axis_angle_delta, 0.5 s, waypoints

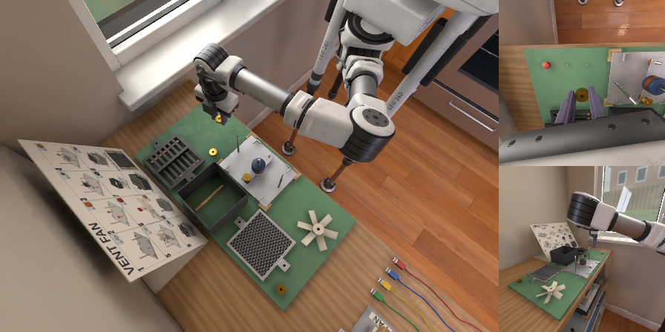R 632 -177 932, 1 -1 -100, -23 97 -1, 24. Base. Camera 896 201 1625, -29 -27 -92, -71 70 2

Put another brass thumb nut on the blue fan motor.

position: -3.2 12.3 4.2; rotation: 0.00 0.01 1.00 56.4; gripper: 0.0
